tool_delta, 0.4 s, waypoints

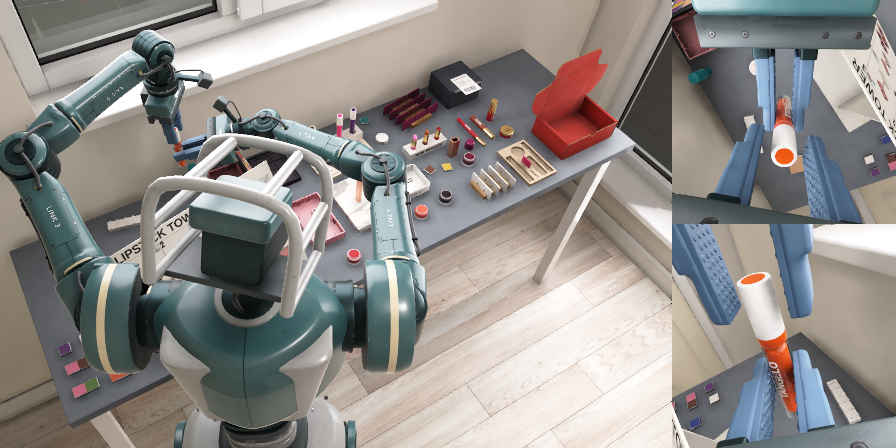R -317 1030 974, -95 29 -11, -12 0 99, 15. L -318 969 974, 1 100 -1, -10 -1 -100, 31. Base. Camera 1366, 2 80 60, 100 -2 0

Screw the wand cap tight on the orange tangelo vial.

R501500500500500499485 L500500500500500424500 B500500500
